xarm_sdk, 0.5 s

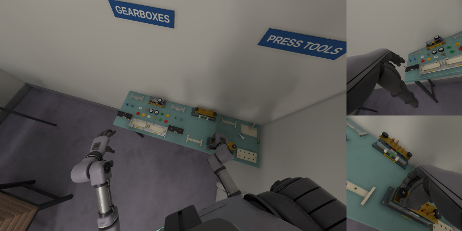R 241 -342 80, -1 0 -100, 78 -63 -1, 23, tips 8 28 123, 22 66 125, 5 66 125, -12 41 56, -28 39 51. L 435 276 231, 21 -9 -97, -94 24 -23, 96, tips 15 12 123, 26 -105 124, 5 -106 125, -16 -106 122, -40 -102 103. Base. Camera 212 -19 933, 34 -13 -93, -35 -94 0
right.set_servo_cartesian([241.4, -342.3, 80.4, -179.7, 0.2, 51.0])
right.set_gripper_position(202)
right.move_thumb(7.7, 28.0, 123.5)
right.move_index(22.2, 65.7, 124.6)
right.move_middle(5.0, 66.1, 125.0)
right.move_ring(-11.6, 41.4, 56.0)
right.move_little(-27.6, 39.3, 51.2)
left.set_servo_cartesian([435.3, 275.8, 231.1, -167.0, -2.0, -104.8])
left.set_gripper_position(850)
left.move_thumb(15.0, 12.0, 123.1)
left.move_index(25.9, -105.4, 124.4)
left.move_middle(5.0, -106.2, 125.3)
left.move_ring(-16.1, -106.4, 121.7)
left.move_little(-39.7, -102.0, 103.2)
base.move(0.0, 0.0, 0.0)

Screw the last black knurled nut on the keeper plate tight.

right.set_servo_cartesian([240.6, -341.8, 80.2, -180.0, -0.2, 91.6])
right.set_gripper_position(322)
right.move_thumb(14.2, 22.6, 124.2)
right.move_index(23.3, 74.4, 124.9)
right.move_middle(5.0, 72.7, 125.1)
right.move_ring(-11.5, 40.7, 64.7)
right.move_little(-27.3, 37.5, 57.8)
left.set_servo_cartesian([435.7, 275.9, 231.2, -167.0, -2.0, -104.7])
base.move(0.2, 0.1, 0.0)
